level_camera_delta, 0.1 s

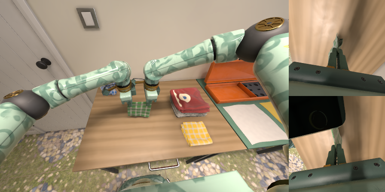R 20 423 328, -8 100 -2, -13 1 99, 4. L -78 419 320, 8 100 1, -14 0 99, 5. Base. Head -8 48. Camera 1347, 0 74 67, 100 0 0

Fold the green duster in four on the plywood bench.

R502501500500500499496 L498500501500499501495
